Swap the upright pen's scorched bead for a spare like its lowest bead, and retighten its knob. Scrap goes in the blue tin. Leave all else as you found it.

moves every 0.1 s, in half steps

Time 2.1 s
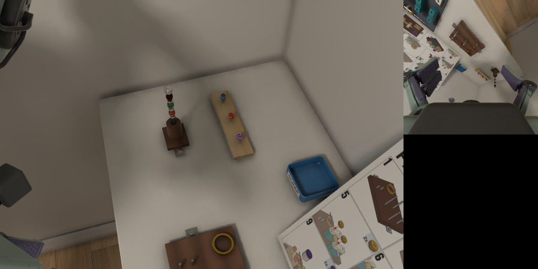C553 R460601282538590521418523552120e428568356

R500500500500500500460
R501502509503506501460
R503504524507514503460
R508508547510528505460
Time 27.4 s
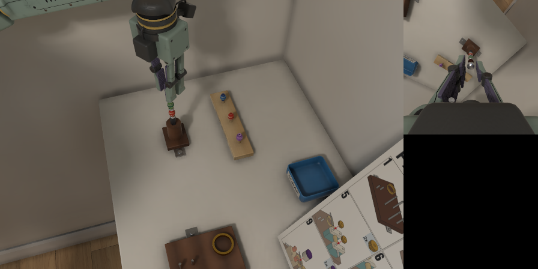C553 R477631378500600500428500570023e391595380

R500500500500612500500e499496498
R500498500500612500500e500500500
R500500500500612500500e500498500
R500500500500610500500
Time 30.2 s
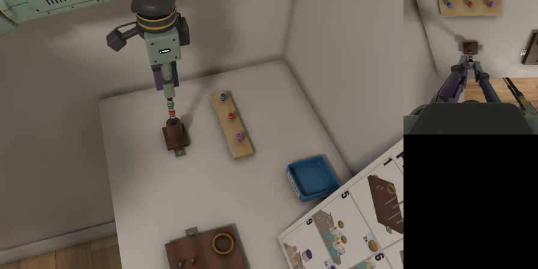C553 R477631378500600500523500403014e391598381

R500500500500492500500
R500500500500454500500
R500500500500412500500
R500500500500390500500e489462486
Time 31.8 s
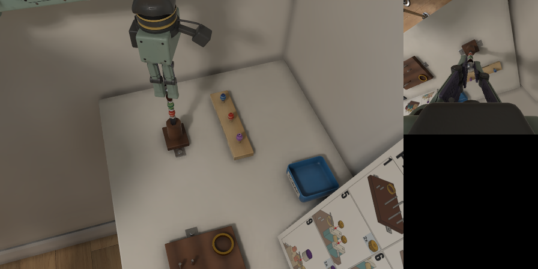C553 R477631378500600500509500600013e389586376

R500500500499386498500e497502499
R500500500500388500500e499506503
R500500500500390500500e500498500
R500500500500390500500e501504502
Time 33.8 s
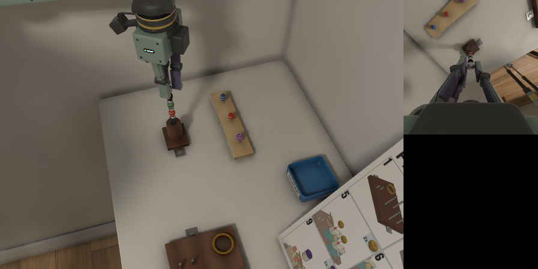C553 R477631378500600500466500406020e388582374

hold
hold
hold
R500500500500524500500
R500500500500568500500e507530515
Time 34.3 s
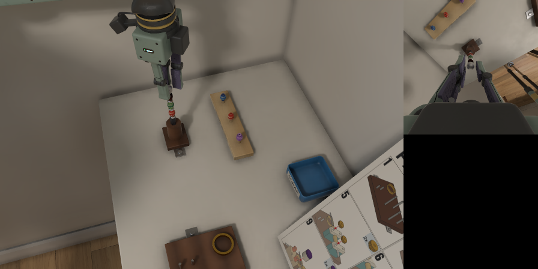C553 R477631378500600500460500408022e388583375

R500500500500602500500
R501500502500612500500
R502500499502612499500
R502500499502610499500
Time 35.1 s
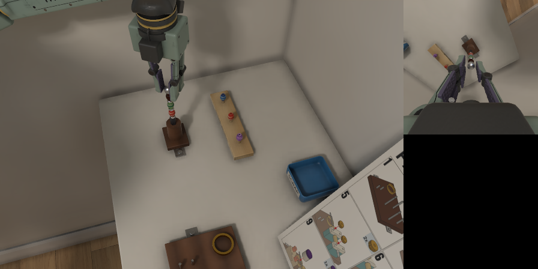C553 R477631378500600500411500545022e391595380

R500500500500612500500e499496498
R500498500500614500500e499496498
R500500500500612500500e500498500
R500500500500610500500
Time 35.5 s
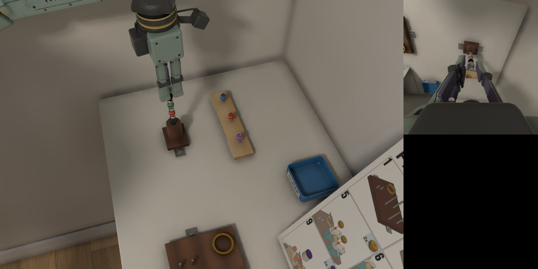C553 R477631378500600500472500596022e390594380

R500500500500612500500e499496498
R500502500500612500500
R500500500500610500500e499494498
R500500500500612500500e500498500
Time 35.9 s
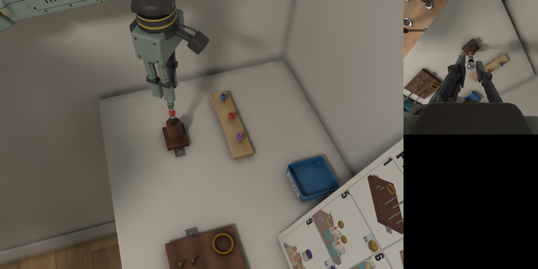C553 R477631378500600500553500585023e391595380

R500498500500610500500e500500500
R500500500500612500500e500502500
R500500500500612500500e501504502
R500500500500614500500e499494498
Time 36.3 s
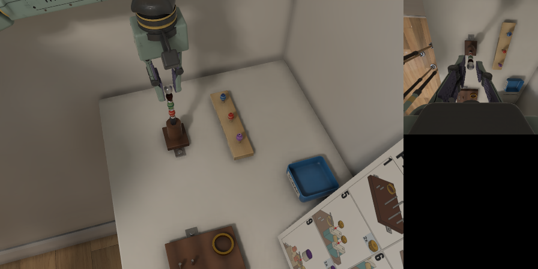C553 R477631378500600500598500518022e391595380

R500500500500612500500
R500500500500612500500e499496498
R500502500500610500500e499496498
R500500500500610500500
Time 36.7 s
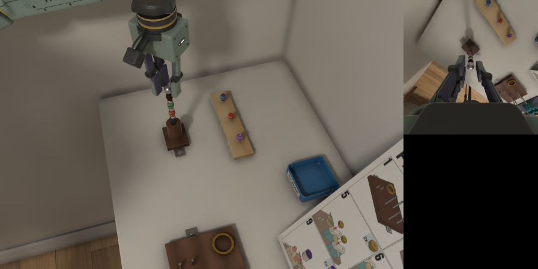C553 R477631378500600500580500440022e390594380

R500500500500606500500e502510503
R500500500500590500500e496494498
R500500500500562500500
R500500500500528500500
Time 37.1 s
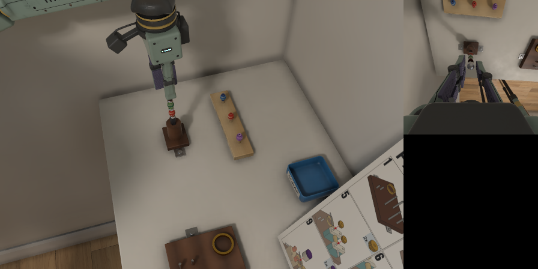C553 R477631378500600500528500404022e391596380

hold
hold
R500500500500498500478
R500500500
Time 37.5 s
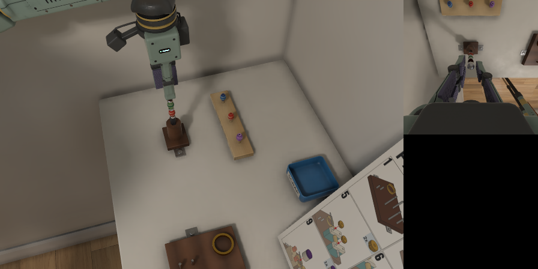C553 R477631378500600500524500403022e391596380

R500500500500500500500
hold
hold
hold
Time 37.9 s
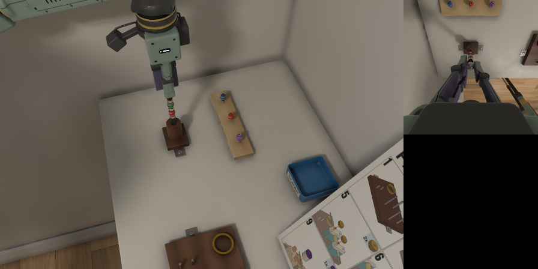C553 R477631378500600500524500403014e391596380

hold
hold
R500500500500476500500
R500498500500432500500
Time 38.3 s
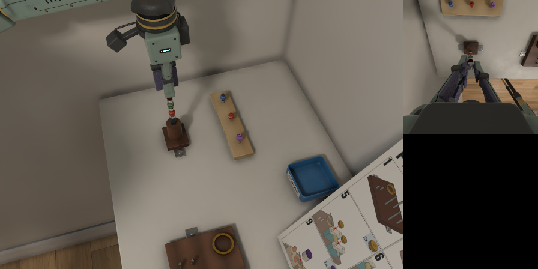C553 R477631378500600500531500405013e391595380

R500498500500400500500
R500500500500388500500e489458483
R500500500500388500500
R500500500500388500500e493474488
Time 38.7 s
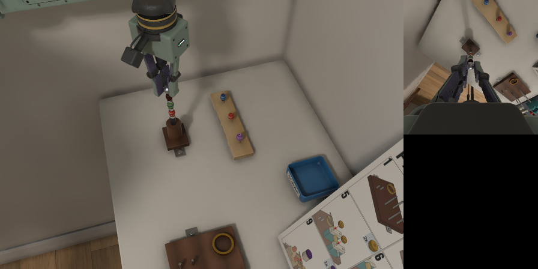C553 R477631378500600500589500454013e389588377

R500500500500386500500e498492497
R500498500500388500500e500500500
R500498500500388500500e500502500
R500500500500388500500
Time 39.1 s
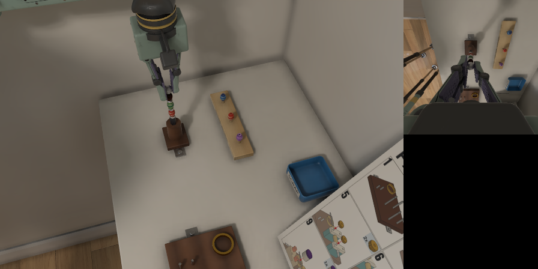C553 R477631378500600500594500535013e389587376

R500500500500388500500e502496499
R500500500500388500500e500506504
R500500500500390500500e502508503
R500500500500390500500
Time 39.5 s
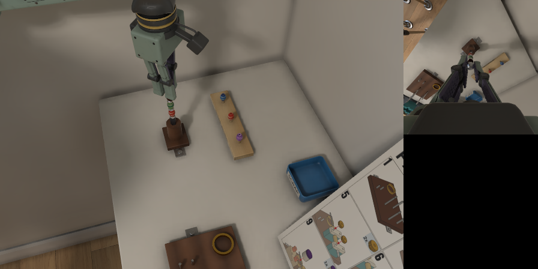C553 R477631378500600500537500593013e389587376

R500500500500388500500e500498500
R500498500500388500500e500498500
R500500500500388500500e501504502
R500500500500388500500e501506502
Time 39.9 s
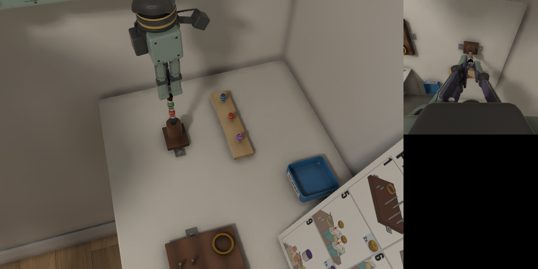C553 R477631378500600500456500590013e388586376

R500500500500388500500e502506503
R500500500500388500500e501502502
R500500500500390500500e500500500
R500500500500390500500e500490496
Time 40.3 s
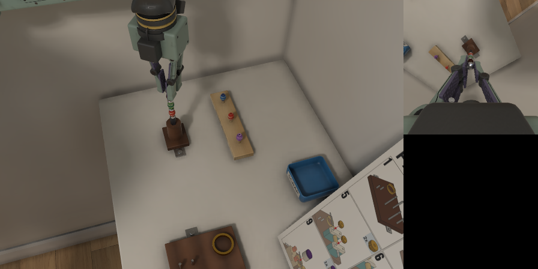C553 R477631378500600500404500529013e388587376

R500500500500392500500e500498500
R500500500500404500500
R500500500500430500500e500492496
R499498498500468500500
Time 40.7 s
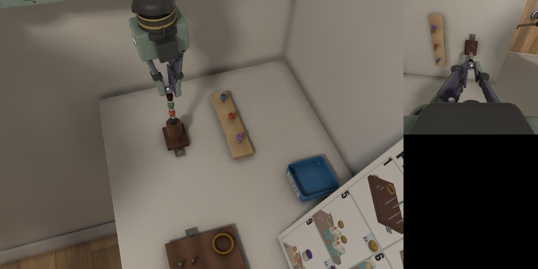C553 R477631378500600500408500461013e388585375

R500500500
hold
hold
R500494500
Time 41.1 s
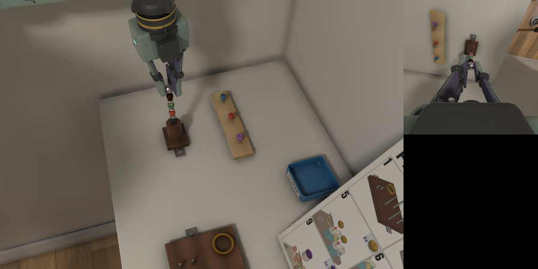C553 R477631378500600500409500458013e388585376

R500484500
R500474500
R500470500
R500472500
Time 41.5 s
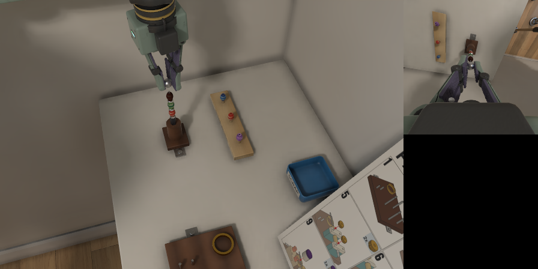C553 R477626378500600500409500458013e389583375

R499478498
hold
hold
hold
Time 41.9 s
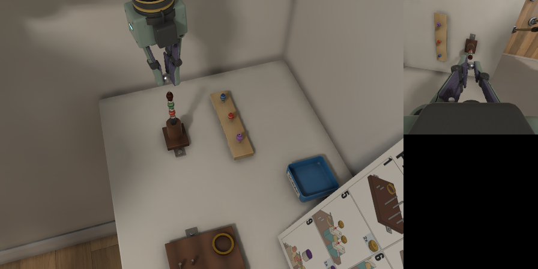C553 R477623378500600500409500458013e389582374

R510500489500508500500
R520498476500518500500
R533498458500532500500
R543502445500542500500
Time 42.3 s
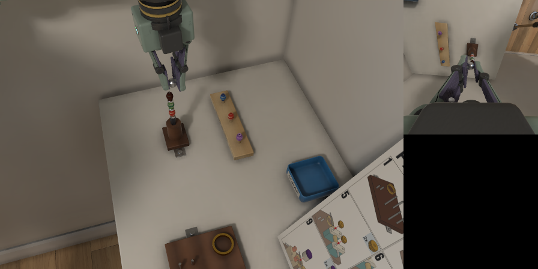C553 R481623373500600500404500471013e393582374

R549512439500554500500
R550526436500564500500
R543550445500568500500
R531570459499570498500
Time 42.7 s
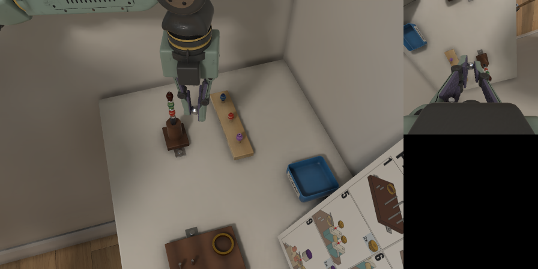C553 R491629360499600501401499515013e404586376

R522590475499570498500
R510600486500566500500
R506598491500562500500
R504590495499554498500e506564517
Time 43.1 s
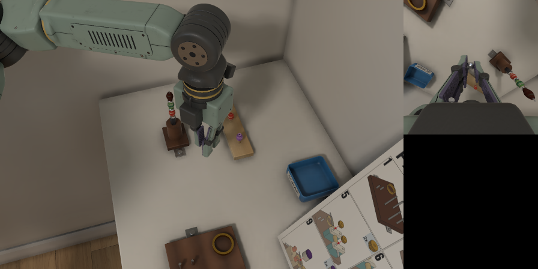C553 R495650356499600500421499561013e408599380

R502574496499542498500
R501560497500534500500
R501546497500524500500
R502534499500514500500
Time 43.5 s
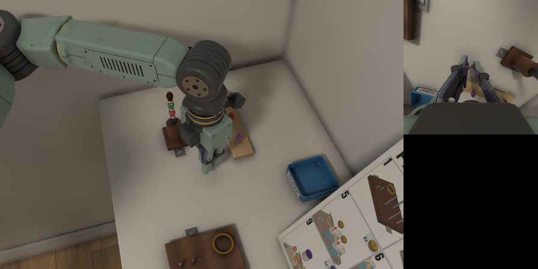C553 R495663355500600500440500580013e409608382

R500526500500508500500
R500522500
R500518500500502500500
R500516500
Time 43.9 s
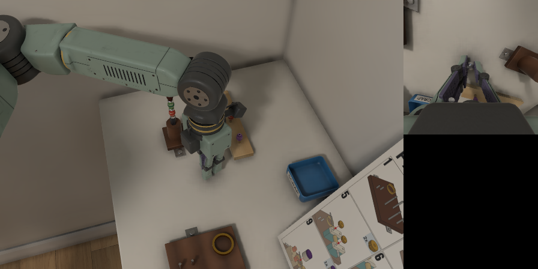C553 R495668355500600500443500582013e409611382

R500510500
hold
hold
R500500500500500500515
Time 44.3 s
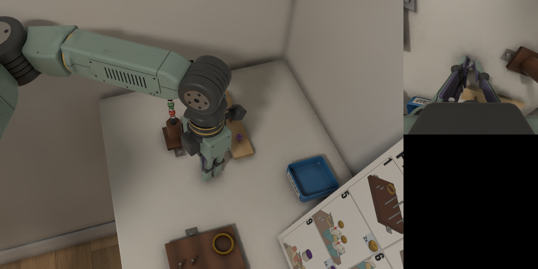C553 R495670355500600500443500582013e409611382

hold
hold
hold
hold
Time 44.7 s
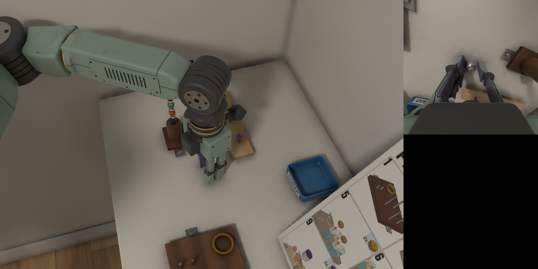C553 R495670355500600500443500582029e409611382

hold
R500486500
R500470500502502499500
R500452500502510499500
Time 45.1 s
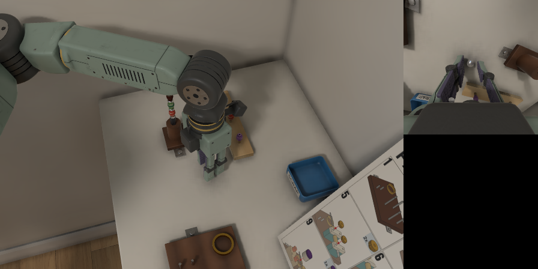C553 R495665355500600500445500583029e409610382

R498444501503522498500
R498442504506544494500
R493442504508568495500
R492444505511580495500
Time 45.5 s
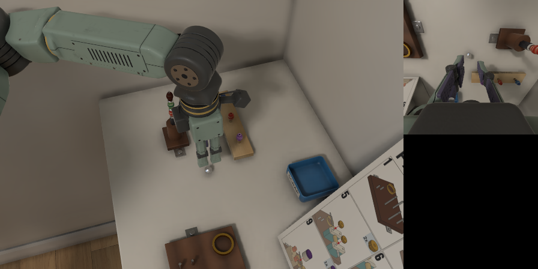C553 R494653356505600504480497598029e407605382

R494444506516582495500e487490499
R494442506517584497500
R494442506519584500500
R491444508522584501500
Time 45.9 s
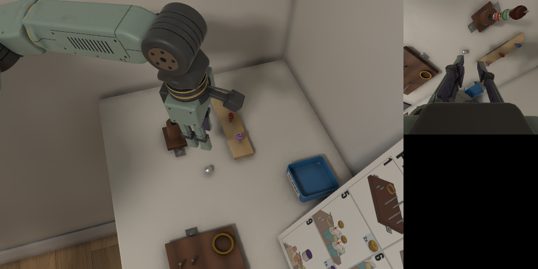C553 R493640357512598512540484590029e404602381

R487448510522584501500
R479454515524584504500e468482499
R474464519525582506500e454470494
R465472524526582507500e443482496
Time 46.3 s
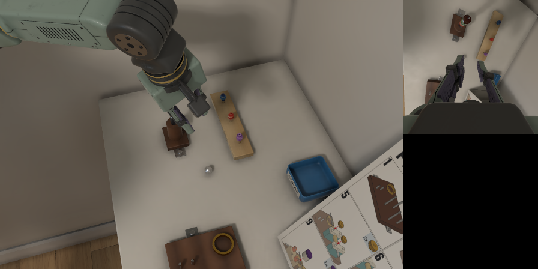C553 R488631361520596520585473545029e396597381

R457478529527582509500
R456482532527580509500
R455482533531578511500
R456484532532576513500
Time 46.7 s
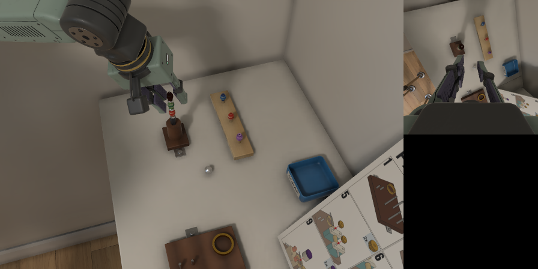C553 R478627368527592527596477485029e383600381

R459486528532572513500e444508493
R470494524529562513500e450502491
R482502521524552511500
R495512515518542510500
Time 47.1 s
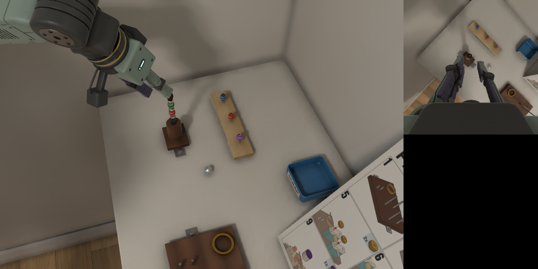C553 R473626373532589532581491442029e373602379

R502516511517534508500
R503514505513524506500
R503508505508514505500
R502504503504506502500
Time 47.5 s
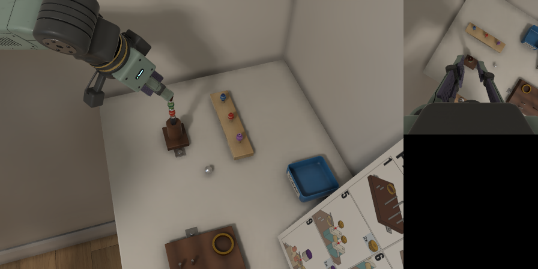C553 R474628374534588534571500429029e372604380

hold
hold
R499500498
hold
R500500500
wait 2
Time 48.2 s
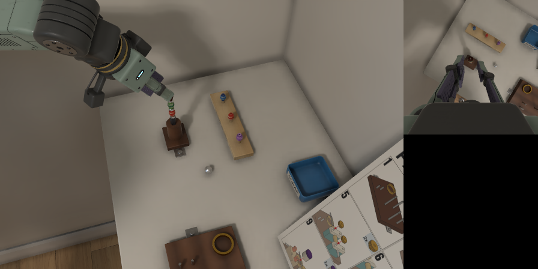C553 R474629374534588534571500429029e372604380

R505510504
R510522508
R511530510
R511530510
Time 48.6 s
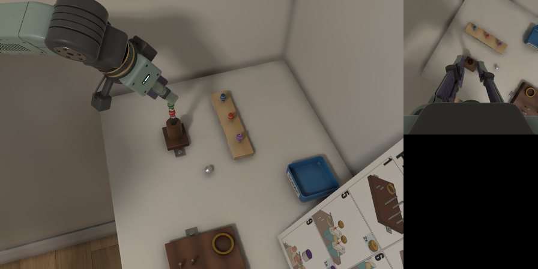C553 R475633376534588534571500429029e372606380

R508524509
R507518507
hold
hold
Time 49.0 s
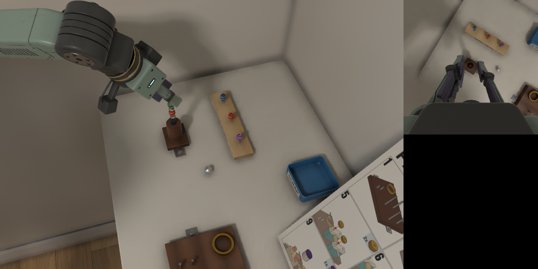C553 R477636377534588534571500429029e373608381

R500500500500500500480
hold
hold
hold
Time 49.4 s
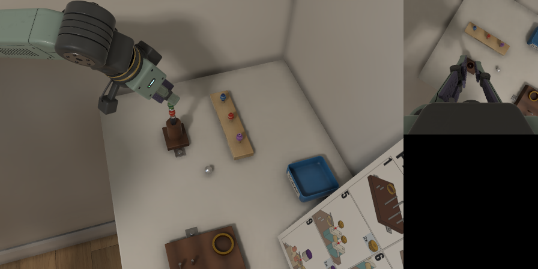C553 R477636377534588534571500429013e373608381

hold
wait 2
R499500498500500500497
hold
R500500500
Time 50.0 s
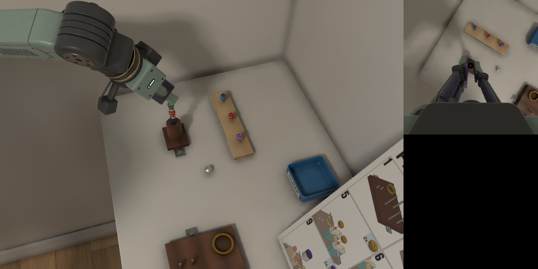C553 R476636377534588534571500429011e373608381

hold
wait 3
R500486500
R500470500
R500460500
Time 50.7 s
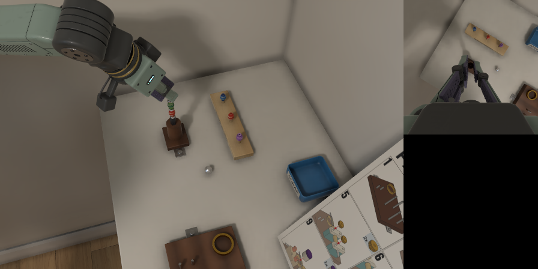C553 R476633377534588534571500429011e373606380

R503458498
R520466490500504500500
R544476480498508501500
R575490465499512503500
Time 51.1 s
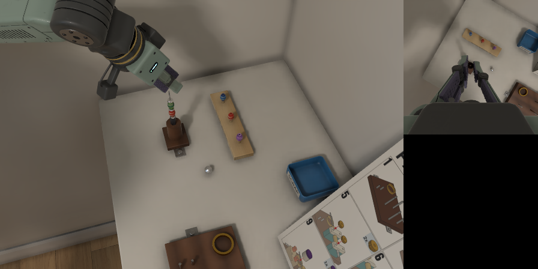C553 R481626374534588532569500427011e378601380

R600502452499516503500e603486506
R611508444498518501500
R611508444498518501500
R611506444500518500500
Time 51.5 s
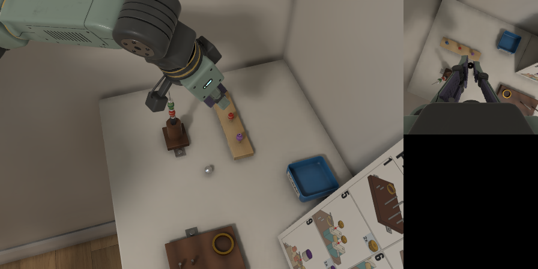C553 R504627363536589527559501419011e402598380

R611508444500518500500
R610514445500518500500
R603524450500518500500
R588540457499518498500e577528480
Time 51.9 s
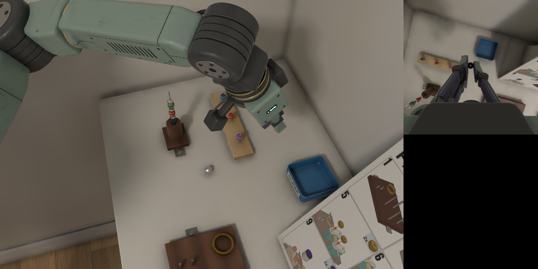C553 R527630352538590522548501412011e424597375

R569556466499518498500
R551568475499516498500
R536570482499514498500
R523566488499512498500
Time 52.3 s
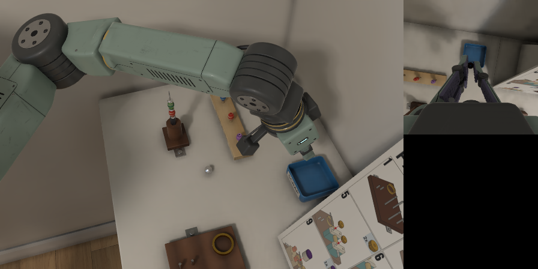C553 R539643346540590517537500407011e434605373

R515558493499510498500
R508540497
R504524500502504499500
R502512499
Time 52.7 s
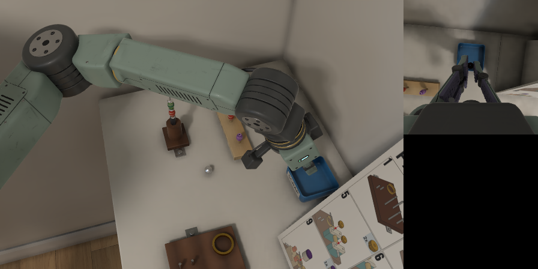C553 R541652345541590515533500405011e435610373

hold
hold
R500500500
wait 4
R506512501
R512524504
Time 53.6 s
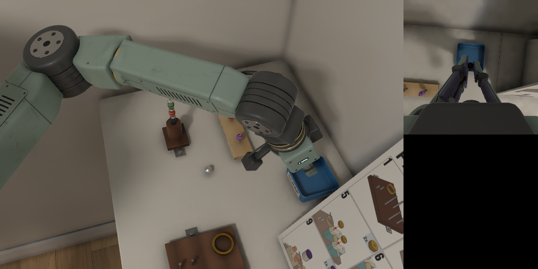C553 R541653345542590515532501405011e435610373

R519538507
R521544508
R520544506
R518534506
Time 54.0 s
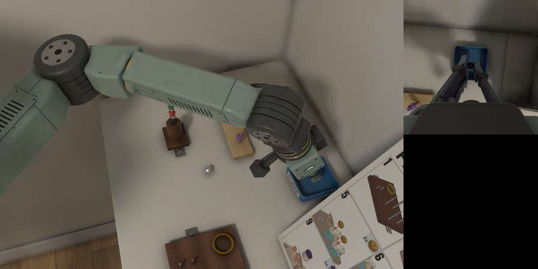C553 R546662346541590515532501405011e438615373

R512524504
R508518502
hold
hold
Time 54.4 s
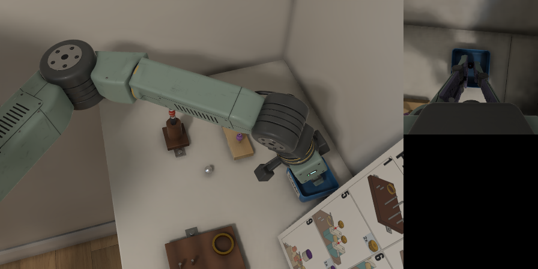C553 R548666347541590515532501405011e439617372

hold
hold
R500500500498500501511
hold
hold
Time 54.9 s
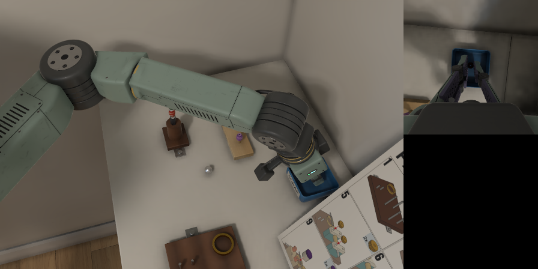C553 R548666347541590514532500405015e439617372

hold
hold
hold
R496486505499498498500
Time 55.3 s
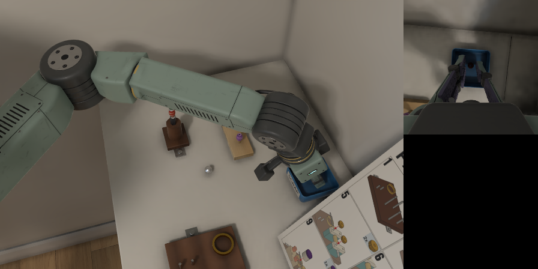C553 R548666347541590514532500405022e439617372

R490470511499496498500e487492506
R481450519497492499500e484486508
R472440527496488500508
R453440546495486503500
